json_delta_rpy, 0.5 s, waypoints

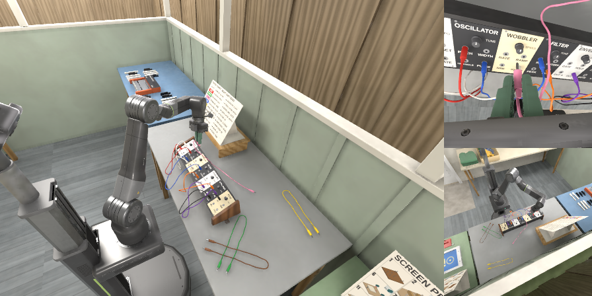R 523 266 214, -14 -22 -96, 33 -93 16, 9. Base. Camera 164 -660 1012, 37 66 -65, 88 -47 2

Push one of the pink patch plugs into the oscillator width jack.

{"arm": {"position": {"x": -48.3, "y": 36.9, "z": -60.0}, "rotation": {"roll": 0.0, "pitch": 1.0, "yaw": -0.5}, "grip": 0.00}, "base": {"forward": 0.2, "left": 0.6, "turn_left": 0.0}}
